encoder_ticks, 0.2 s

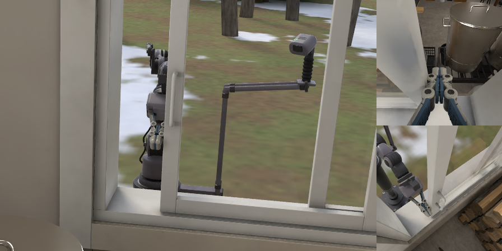R joints -9 10 83 -15 31 17, 640 65 1264, 86 0 -50, 0 -100 0, 0. Camera 2066 234 1738, -96 -6 -29, -8 99 6
1949,2163,2990,1878,2405,2242,0

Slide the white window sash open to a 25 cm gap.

1902,2178,2988,1808,2418,2326,0
